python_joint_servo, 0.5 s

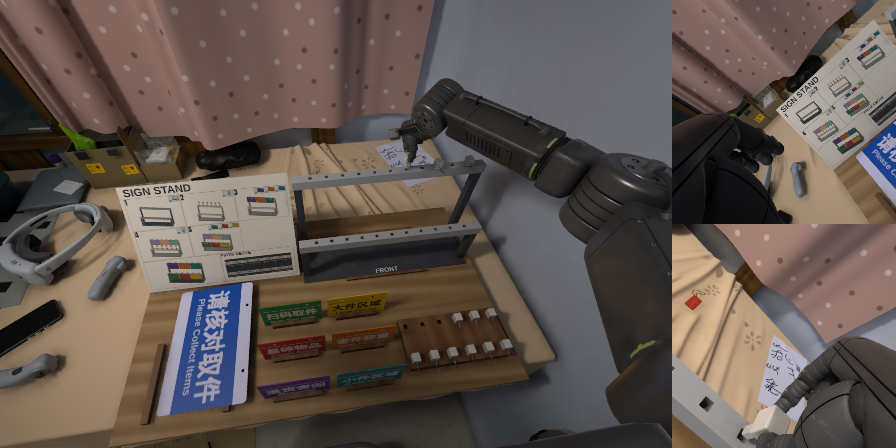R joints 77 38 -81 67 55 -59 35, 692 -265 367, 0 -11 -99, 100 -1 0, 7, tips 13 26 104, 13 53 105, 6 38 52, -9 35 47, -18 35 43. L joints 72 135 -45 141 114 -63 15, 266 385 582, 0 0 -100, -100 0 0, 81, tips 13 10 103, 18 -89 104, 3 -90 105, -11 -90 102, -24 -88 86. Torso joints 915. Base. Head -8 50. Camera 129 -10 821, 63 -9 -77, -14 -99 0
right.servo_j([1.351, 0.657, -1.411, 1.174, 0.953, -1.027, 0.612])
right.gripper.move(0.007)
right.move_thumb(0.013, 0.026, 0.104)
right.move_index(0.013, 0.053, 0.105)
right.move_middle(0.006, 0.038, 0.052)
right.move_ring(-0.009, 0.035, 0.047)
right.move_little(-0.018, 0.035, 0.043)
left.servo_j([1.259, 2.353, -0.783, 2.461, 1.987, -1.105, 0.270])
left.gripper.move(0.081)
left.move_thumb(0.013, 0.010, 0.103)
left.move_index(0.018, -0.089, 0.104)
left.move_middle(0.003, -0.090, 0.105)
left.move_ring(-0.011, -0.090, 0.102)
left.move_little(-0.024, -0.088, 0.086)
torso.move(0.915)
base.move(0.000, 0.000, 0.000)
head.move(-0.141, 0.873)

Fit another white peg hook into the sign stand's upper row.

right.servo_j([1.337, 0.659, -1.412, 1.172, 0.944, -1.013, 0.616])
right.gripper.move(0.000)
right.move_thumb(0.014, 0.037, 0.101)
right.move_index(0.015, 0.042, 0.102)
right.move_little(-0.018, 0.035, 0.042)
